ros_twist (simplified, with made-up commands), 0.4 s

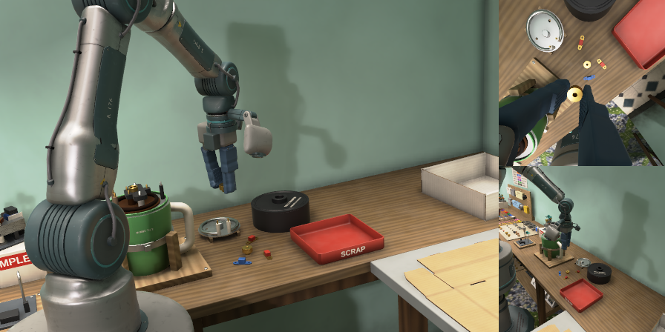R 502 -148 180, -2 1 -100, -55 -83 0, 22. Camera -866 -457 681, 93 17 -31, 15 -98 -10

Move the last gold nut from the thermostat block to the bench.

twist: {linear: {x: 0.086, y: -0.170, z: -0.195}, angular: {x: 0.00, y: -0.01, z: -0.54}}
gripper: {position: 0.000}
